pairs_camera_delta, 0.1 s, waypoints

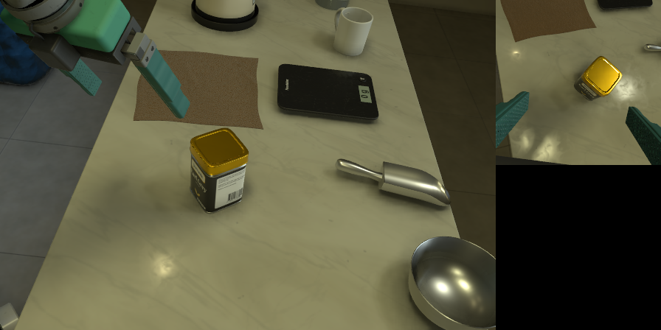R -146 -91 607, 24 38 89, 90 25 -35, 128. Camera 636, 10 -70 -71

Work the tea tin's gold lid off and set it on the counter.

position x=+9 y=+9 z=+15 rotation rx=+4.9 ry=+6.8 rz=+3.8
